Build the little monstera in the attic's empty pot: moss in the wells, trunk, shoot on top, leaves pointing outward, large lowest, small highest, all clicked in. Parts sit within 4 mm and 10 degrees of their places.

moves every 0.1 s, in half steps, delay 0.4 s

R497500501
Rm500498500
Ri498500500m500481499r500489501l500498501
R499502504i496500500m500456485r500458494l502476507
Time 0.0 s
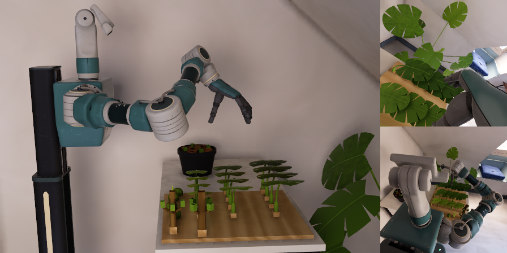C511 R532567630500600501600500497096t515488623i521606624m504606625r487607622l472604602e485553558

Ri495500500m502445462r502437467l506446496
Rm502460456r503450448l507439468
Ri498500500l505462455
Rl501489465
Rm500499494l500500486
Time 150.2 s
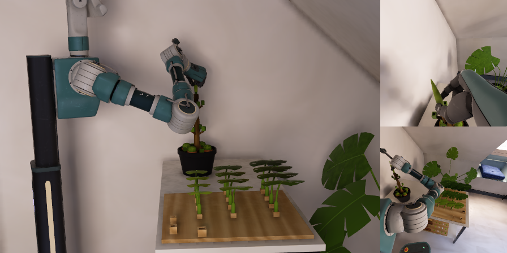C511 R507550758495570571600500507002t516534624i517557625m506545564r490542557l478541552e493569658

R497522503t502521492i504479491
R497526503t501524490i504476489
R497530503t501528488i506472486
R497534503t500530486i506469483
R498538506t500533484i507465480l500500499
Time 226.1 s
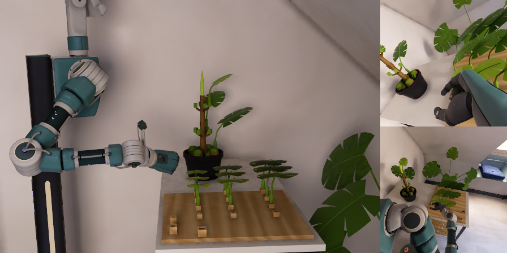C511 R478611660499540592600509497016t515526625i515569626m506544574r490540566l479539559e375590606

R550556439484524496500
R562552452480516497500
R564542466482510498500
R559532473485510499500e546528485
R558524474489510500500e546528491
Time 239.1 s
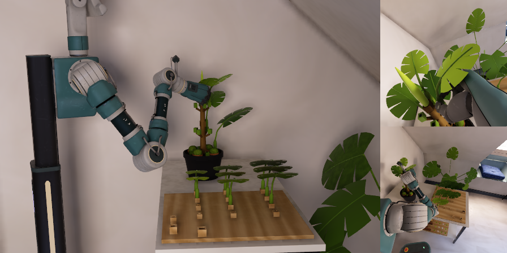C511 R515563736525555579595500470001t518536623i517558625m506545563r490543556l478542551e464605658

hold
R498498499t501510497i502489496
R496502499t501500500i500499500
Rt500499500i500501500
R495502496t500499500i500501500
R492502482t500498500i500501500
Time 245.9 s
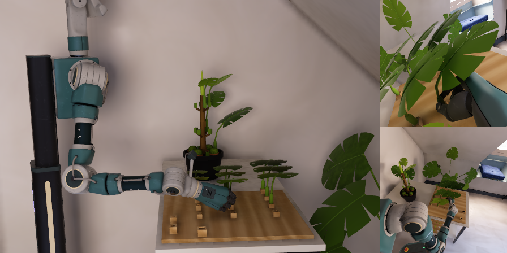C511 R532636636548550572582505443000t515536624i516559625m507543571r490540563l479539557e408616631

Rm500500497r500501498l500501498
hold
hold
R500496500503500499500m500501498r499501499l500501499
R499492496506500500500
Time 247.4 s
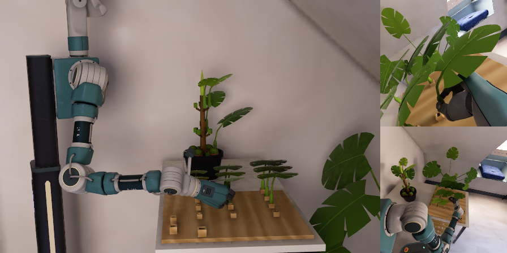C511 R530628625547542578583510445000t515537624i516558625m507545563r490543556l478542551e408613624

R469436533498482499500
R478448543498482499500
R488458551498484499500
R493462559496484499500
R498462576496480499500
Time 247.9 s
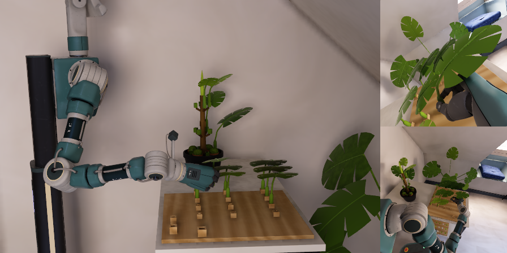C511 R517611623538540583590506457000t515537624i516558625m507545563r490543556l478542551e398607615

R501464592496478499500
R505468602496476499500
R507470609494476498500
R509474610494476498500
R508478612494478498500e563508504
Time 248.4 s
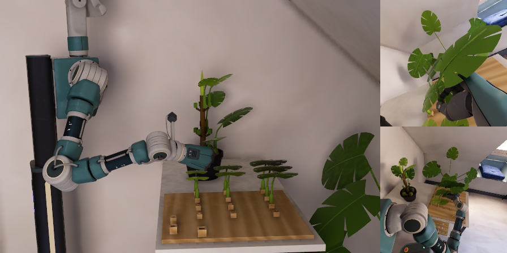C511 R514599639524543587596505472000t515537624i516558625m507545563r490543556l478542551e399605611

R510480612494478498500e571508511
R510482612495476496500
R510484612495476496500
R510486612494478498500
R512486613494478498500
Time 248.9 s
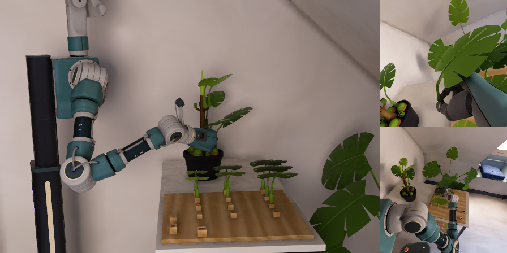C511 R516592670504547588600502494000t515538624i516558625m507545563r490543556l478542551e416606610

R512486613495478496500
R510488612495478496500
R507488613495478496500
R507488613495478496500e578500573
R508488612495480496500
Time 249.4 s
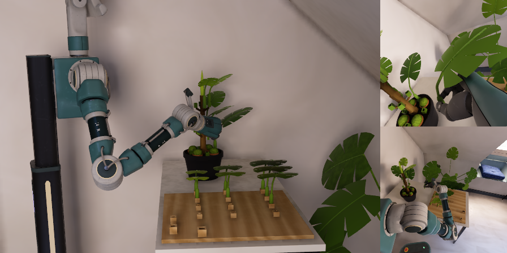C511 R518588696489551585599500513000t515538624i516558625m507545563r490543556l478542551e434606614

R506488605495480496500
R505490591495482496500
R504494572497486497500
R502496554499492497500
R500498530501496498500
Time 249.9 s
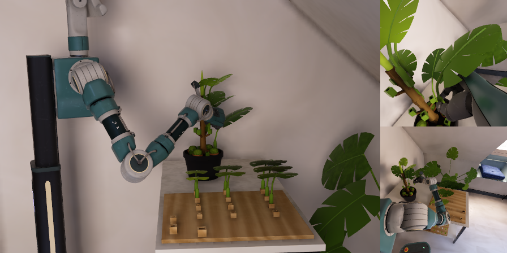C511 R520585725474555579595498532000t515538624i516558625m507545563r490543556l478542551e455606631

hold
hold
hold
R498506499499502502500
R501512498499502504500
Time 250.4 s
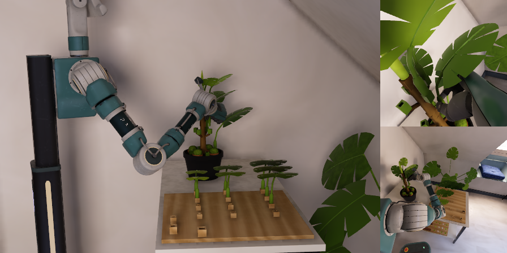C511 R521584739468557576591497541000t515537624i516559625m507545563r490543556l478542551e464603643

R500514500
R498510499499500502500
hold
hold
hold
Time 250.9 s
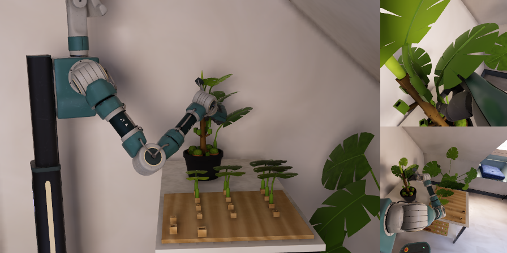C511 R521585739467557576591499540000t515537624i516559625m507545563r490543556l478542551e464603643

R497502503498500499500
R499504504
R499506504
R497508501
R496508501
R497508501
hold
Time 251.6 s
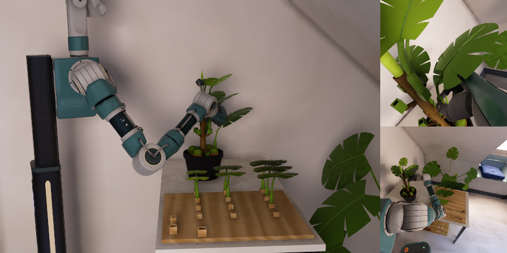C511 R521586739467557575591499541000t515536624i516559625m507545563r490543556l478542551e464604643

hold
hold
R496508501
R496512501
R497514501
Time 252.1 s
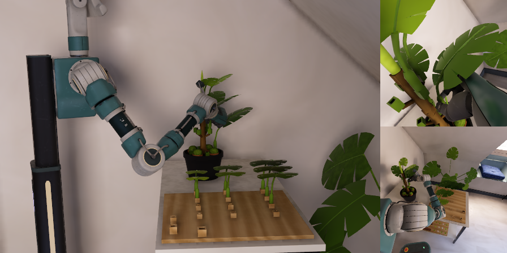C511 R521588739467557575591499541000t515536624i516559625m507545563r490543556l478542551e463604643

R497510501
R497508501
R497508501
hold
hold
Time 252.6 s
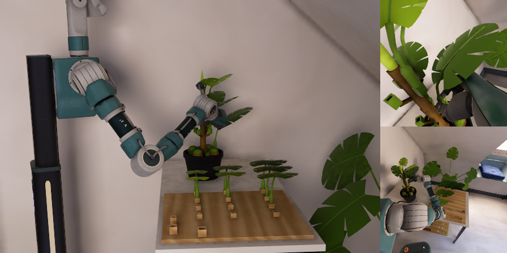C511 R521590739467557575591499541000t515536624i516559625m507545563r490543556l478542551e462605642

R497510501t502519493i504480492
R497514501t502521492i504478491
R497518503t502522491
R495518502t500522491i501477490
R494518504
R496514505
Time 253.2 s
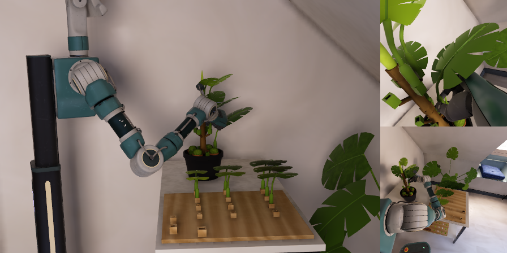C511 R521590739467557575591499541000t516536624i517559625m507545563r490543556l478542551e462605642

R496508505
R497502503
R497496503
R497492503
hold
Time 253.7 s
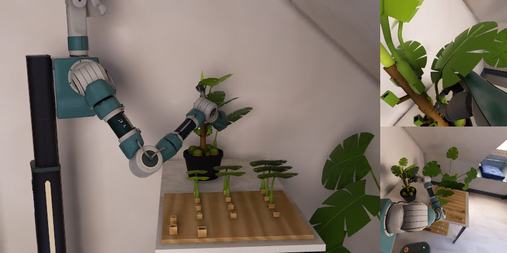C511 R521591739468557576591498540000t518537624i517559625m507545563r490543556l478542551e461605642

hold
hold
R497498501t502511497i502488496
R497500501t501500500i501500500
Rt500499500i500501500
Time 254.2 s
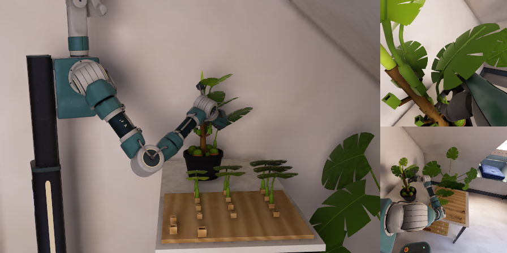C511 R521590739467557575591500540000t515537624i517559625m507545563r490543556l478542551e462605642

R499500497t500499500i499502500
R504498482t500499500i499502500
R513496464t501498500i500502500
R517494453t500491500i499507500m500500502r500500503l500499503
R517494449m500499507r500499504
R510496438500504500500m500498508r500498507l501498506
R501500426499506502500m500498505l500499503
R490504411501510503500m499499503r500500503
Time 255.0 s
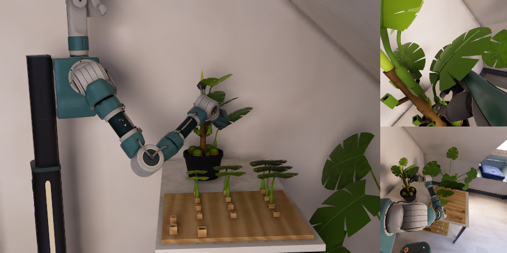C511 R523589735467557575591499541005t515534625i516562626m507545563r490543556l478542551e463604640

R481508399501514503500m499500502r500500502l500500502e440506431
R475512393502516501500r500500502e427506431
R473514392504516501500m500501502
R473516394504518501500r500500502l501500502
R472516396503518503500
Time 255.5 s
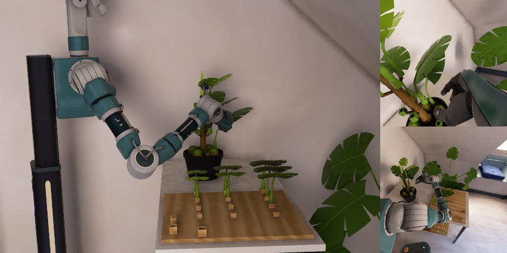C511 R525589714471557577594500535015t515525625i515569626m506542571r490541563l478540556e455603624

R472514396503518503500m500501501
R473516394504518501500l500499501e414498468
R473518394502518501500e412502478
R472520396502518501500
R474522397504520501500
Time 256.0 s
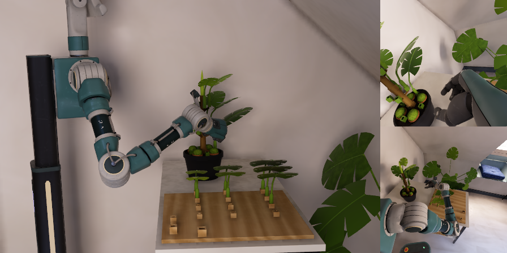C511 R520591689482554582598501521016t515525625i515569626m506543573r490541566l479540559e438603610

R476524396504522501500
R481526395504522501500
R485528395504522501500
R493534397504522501500
R499538404504522501500
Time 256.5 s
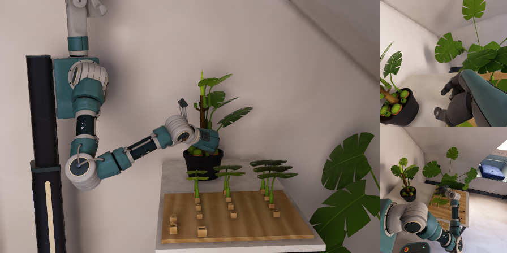C511 R513596658498551586600502502016t515525625i515569626m506544574r490541566l479539560e411602605

R511538419504522501500
R521538435502520501500
R534540453502516501500
R542542466502516501500
R561544480503516499500
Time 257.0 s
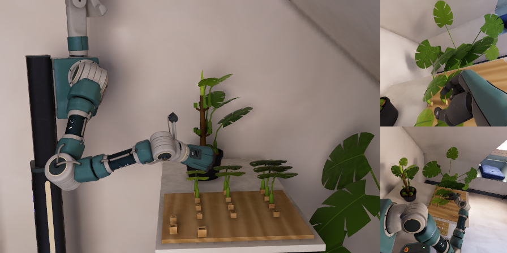C511 R511603634513549586599503484016t515525625i515569626m506544574r490541566l479539560e402602606

R574548491500516500500
R589548503500516500500
R594546511500516500500
R597542521500514500500
R597538525500512500500
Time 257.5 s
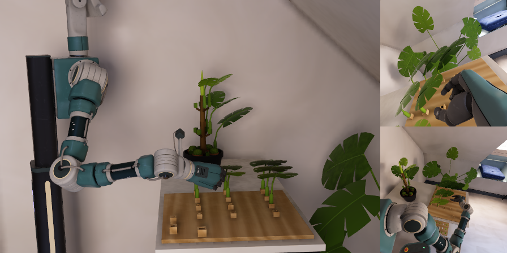C511 R522613621526546585595504469016t515525625i515569626m506544574r490541566l479539560e407605609

R590532529500512500500
R578526526500510500500
R562520523500508500500
R545516516500506500500
R524508509
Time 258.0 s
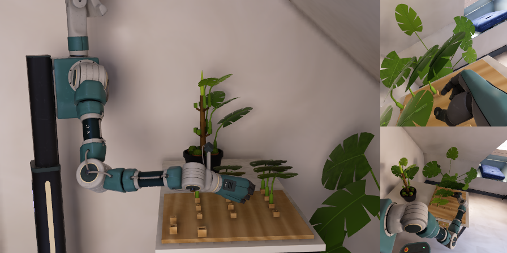C511 R549626624537545581590504457016t515525625i515569626m506544574r490541566l479539560e430609616

R507504505
hold
hold
R506508513
R514516524500502500500
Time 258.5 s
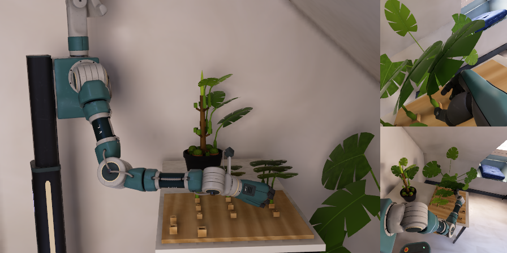C511 R561630629541545580588505452016t515525625i515569626m506544574r490541566l479539560e439608620

R521522531
R519522530
R518520528
R513516524
R507510515
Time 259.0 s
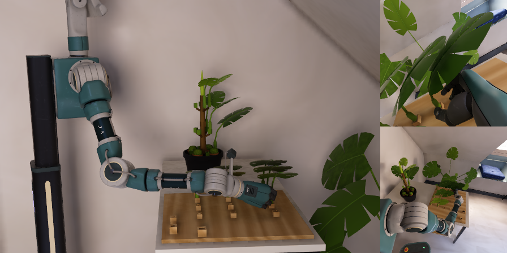C511 R564632632541545579587505452016t515525625i515569626m506544574r490541566l479539560e441609622

hold
hold
Rt500504500i500495500
Rt500506500i500493500
Rt500506500i500493500
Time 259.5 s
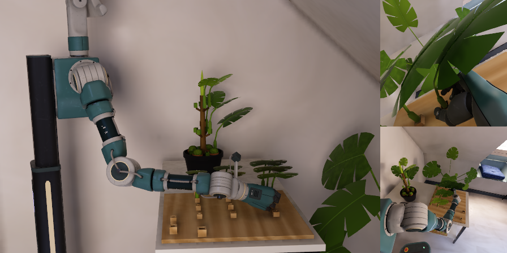C511 R567636637541545579587505452016t515525625i515569626m506544574r490541566l479539560e445609627

Rt500505500i500493500
Rt500505500i501493500
Rt500505500i501492500
Rt500501499i500496499
Rt501507497i502490496m500500499r500500499l500501499
Rt501514495i503484493m500500497r500500497l501500497
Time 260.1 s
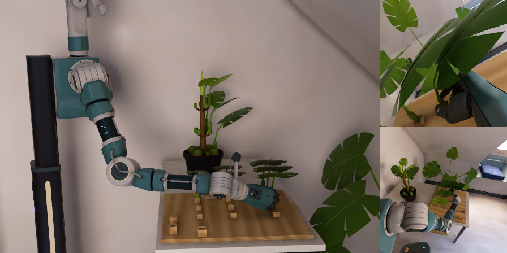C511 R567636637541545579587505451006t515532625i515561626m506544574r490541566l479539560e445609627

Rt502519494i503482492l501500497
R497498501502500501500m500500497r500500497l501500497
R498492499504500499500t502518494m500500497r500500497l501500497
R499486497507500498500m500500497r500500497
R499486497509500499500m500500497r500500497l500500498
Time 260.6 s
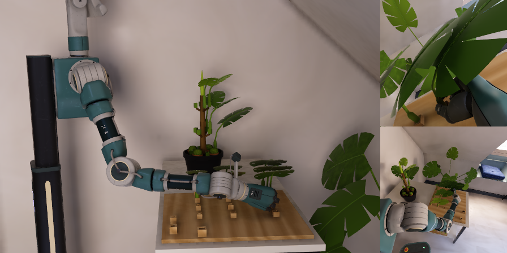C511 R567636637542545579587505451002t515534624i516557626m506544572r490541565l479539558e445609627

R499490497511500500500m500500497r500500497l500500498
hold
Rm500500497r500501497l500501498
hold
hold
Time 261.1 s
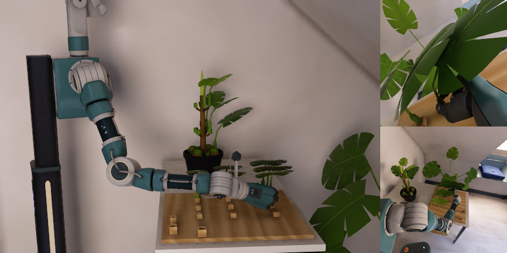C511 R568634637542541581587507452001t515534624i516557626m506544568r490540561l479539555e445609627

R498494499504500501500i503482493m500501498r499501499l500501499
R497490497506500500500
R498486489504500499500
R497488480m500500499r500501499l500501500
R498490470
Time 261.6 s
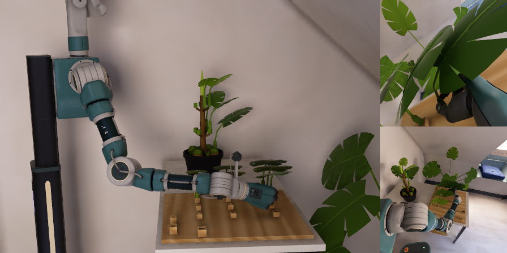C511 R568633636542538582587509452000t515535624i516556626m506544565r490541557l479540552e445609627

R494494464501500498500
R485488454501500496500
R472478443503502497500
R460462441504502495500
R452448446
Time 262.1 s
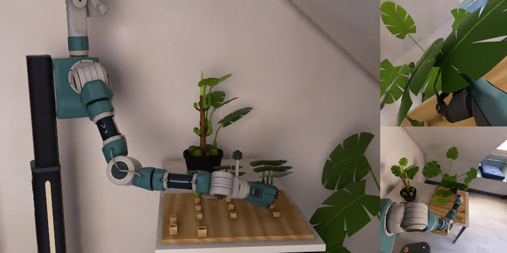C511 R567630631542536584587510452001t515535624i516556626m506545563r490543556l478542551e446608625

R446430461499500497500
R446418480496498499500
R450418503494496498500
R458424521494494500500
R465438536494496500500
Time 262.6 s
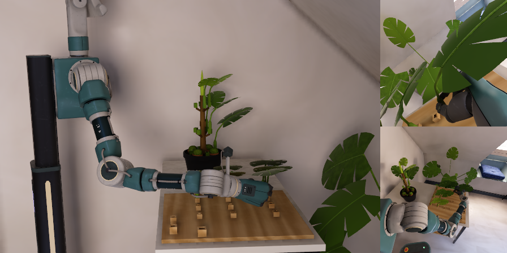C511 R559621617544533584587508451000t515535624i516556626m506545563r490543556l478542551e440607618

R473448545494496500500
R476458553493494502500
R479462558493494502500
R475468574494494500500
R472472588494494500500
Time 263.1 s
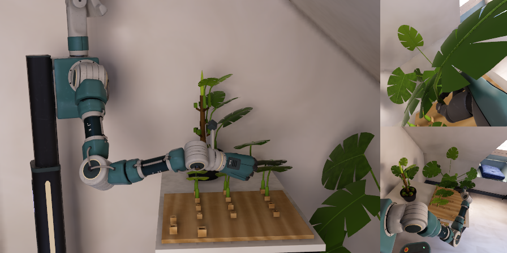C511 R547601622541538583588505454000t515535624i516556626m506545563r490543556l478542551e427605609

R470480600494492500500
R470490606494492500500
R468498610496492501500
R468504610496492501500
R468510610496492501500
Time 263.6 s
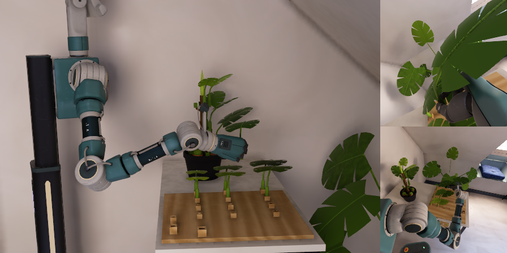C511 R541593641536543582591503458000t515535624i516556626m506545563r490543556l478542551e424606610

R471512609494494498500t503516495
R471514609494494498500
R471516609496494499500
R471520609496494501500
R471520609496494501500
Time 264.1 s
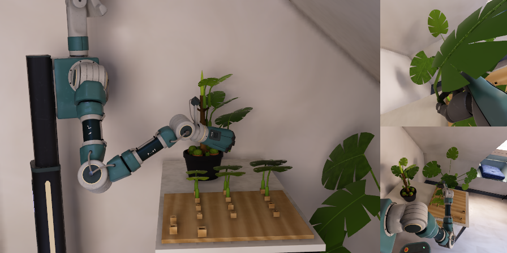C511 R533594670531547582593501464000t515536624i516556626m506545563r490543556l478542551e423612620

R471520609496492499500
R470520606496492499500e497512548
R472522607496494499500e506504530
R472524605496496499500e517500513
R473522597496494499500e520500514
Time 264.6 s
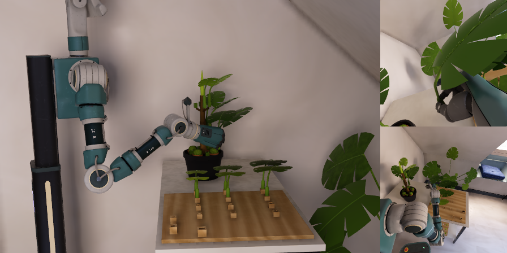C511 R526598695528550582595500468000t516536624i516556626m506545563r490543556l478542551e423617634

R476520583e519502518
R482516568498496499500e520500514
R486512550498496499500e522498504
R492508527e515496499
R494504511e507498498
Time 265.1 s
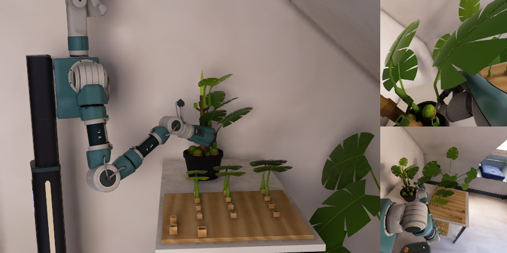C511 R518604723524552582596498474000t516536624i516556626m506545563r490543556l478542551e425619643

Re501500498
hold
R500504500499500502500
R500512500498504506500e504498499
R501518498498506510500e509498499
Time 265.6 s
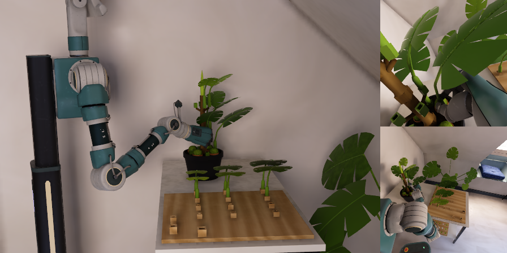C511 R517606730522553582597497475000t516536624i516556626m506545563r490543556l478542551e428618644

R500516500499504508500e505498498
R500510500
hold
hold
R497502501
hold
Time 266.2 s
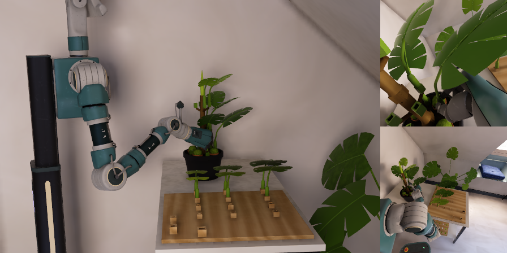C511 R517608730522555581596502473000t516536624i516556626m506545563r490543556l478542551e429618644

hold
Rt501515494
R499504502502502501500
R499508502
R497510501
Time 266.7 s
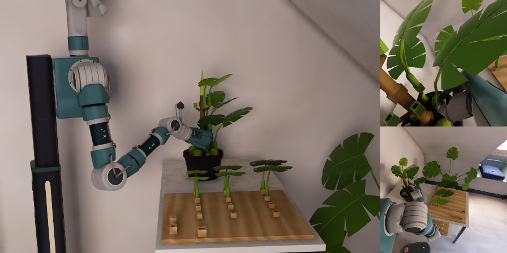C511 R517609730522555581596502473000t516536624i516556626m506545563r490543556l478542551e429618644

R497508501
R497508501
hold
hold
hold
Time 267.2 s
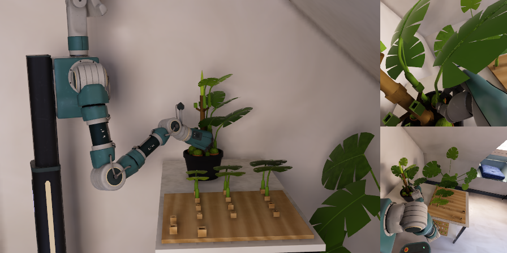C511 R517610730522554581596503472000t516536624i516556626m506545563r490543556l478542551e428618644

R497508501498502499500e499500497
R497514501498506499500e497502497
R497516501
R497512501
R497508501
